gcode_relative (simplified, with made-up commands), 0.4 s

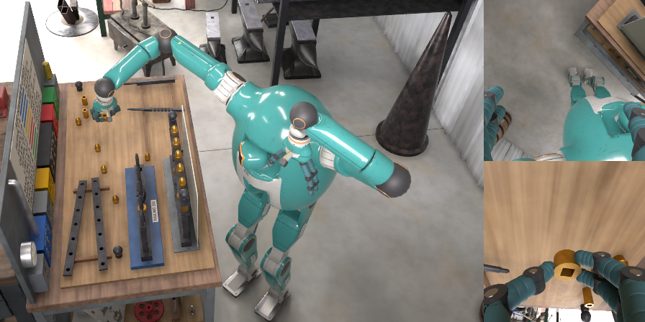R 246 -678 937, -18 -34 -92, 89 -46 0, 19, tips 0 -17 144, 12 18 145, -12 20 146. L 276 208 1276, 0 0 -100, 0 -100 0, 126, tips 0 75 145, 12 -74 147, -12 -74 147. Base. Camera 1212 689 2446, -55 -39 -73, -63 78 6

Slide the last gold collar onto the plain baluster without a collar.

T1 G91 G1 X10.7 Y20.8 Z12.9 A-0.1 B-0.2 C-9.4 S4.2
T1 M100 (middle) 0.0 1.0 1.0
